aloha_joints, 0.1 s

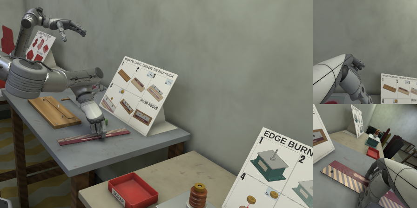R joints 45 61 -55 94 -142 99 -48, 595 -416 8, 17 0 -99, 1 -100 0, 29, tips 14 18 124, 17 80 123, 7 47 77, -11 43 68. L joints 33 16 -11 133 19 -84 71, 639 111 347, 41 -73 -56, -91 -31 -26, 104, tips 9 10 133, 25 -112 135, 7 -113 135, -11 -113 131. Torso joints 772. Camera 199 -1450 558, 51 79 -34, 86 -51 9
[0.575, 0.282, -0.185, 2.322, 0.329, -1.462, 1.245, 1.00, 0.009, 0.010, 0.133, 0.025, -0.112, 0.135, 0.007, -0.113, 0.135, -0.011, -0.113, 0.131, 0.785, 1.060, -0.954, 1.647, -2.474, 1.727, -0.834, 0.28, 0.014, 0.018, 0.124, 0.017, 0.080, 0.123, 0.007, 0.047, 0.077, -0.011, 0.043, 0.068, 0.772]

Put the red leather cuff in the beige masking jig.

[0.575, 0.282, -0.185, 2.322, 0.329, -1.461, 1.245, 1.00, 0.009, 0.010, 0.133, 0.025, -0.112, 0.135, 0.007, -0.113, 0.135, -0.011, -0.113, 0.131, 0.792, 1.066, -0.951, 1.656, -2.467, 1.737, -0.836, 0.14, 0.015, 0.025, 0.122, 0.018, 0.074, 0.122, 0.007, 0.047, 0.076, -0.011, 0.044, 0.067, 0.773]
